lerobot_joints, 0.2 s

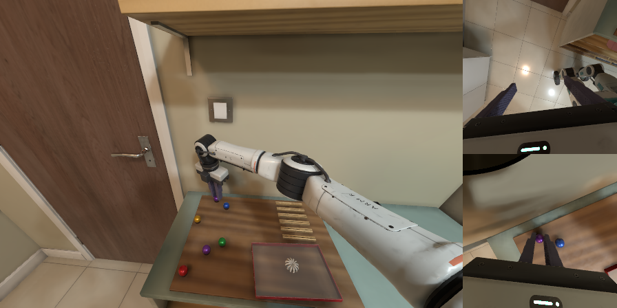R joints 81 9 -82 44 -109 88 -88, 635 -150 40, 8 -12 -99, -85 -53 0, 21. L joints 124 97 -100 131 -77 111 -143, 271 400 196, 0 0 -100, 0 -100 0, 128. Torso joints 335. Base. Head -21 30. Camera 154 -32 529, 81 -31 -50, -36 -93 0
{"right_j1.pos": 80.5, "right_j2.pos": 9.1, "right_j3.pos": -81.6, "right_j4.pos": 43.5, "right_j5.pos": -109.5, "right_j6.pos": 88.1, "right_j7.pos": -88.0, "right_grip.pos": 17, "left_j1.pos": 124.3, "left_j2.pos": 97.4, "left_j3.pos": -100.1, "left_j4.pos": 131.3, "left_j5.pos": -76.8, "left_j6.pos": 110.6, "left_j7.pos": -143.2, "left_grip.pos": 100, "t1.pos": 334.6, "forward.pos": 0.0, "left.pos": 0.0, "turn_left.pos": 0.0, "pan.pos": -21.0, "tilt.pos": 29.9}

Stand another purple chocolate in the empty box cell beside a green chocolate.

{"right_j1.pos": 82.2, "right_j2.pos": 9.8, "right_j3.pos": -81.1, "right_j4.pos": 45.0, "right_j5.pos": -108.8, "right_j6.pos": 90.1, "right_j7.pos": -87.6, "right_grip.pos": 16, "left_j1.pos": 124.3, "left_j2.pos": 97.5, "left_j3.pos": -100.1, "left_j4.pos": 131.4, "left_j5.pos": -76.8, "left_j6.pos": 110.6, "left_j7.pos": -143.2, "left_grip.pos": 100, "t1.pos": 334.7, "forward.pos": 0.0, "left.pos": 0.0, "turn_left.pos": 0.0, "pan.pos": -20.9, "tilt.pos": 30.0}
